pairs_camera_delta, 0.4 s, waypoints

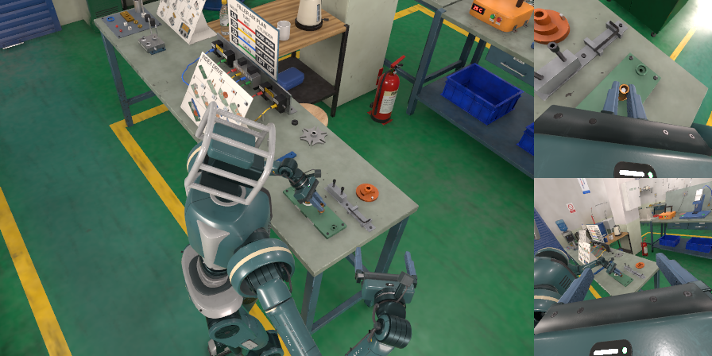R 286 191 1145, 8 -64 76, 100 8 -4, 110. L 211 109 1801, 63 70 33, -42 67 -61, 15. Base. Camera 1467, 1 -67 -74

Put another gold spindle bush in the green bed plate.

R: position x=+0 y=+0 z=+0 | L: position x=-1 y=+18 z=+19 rotation rx=+0.1 ry=+0.0 rz=+0.0 grip=-14
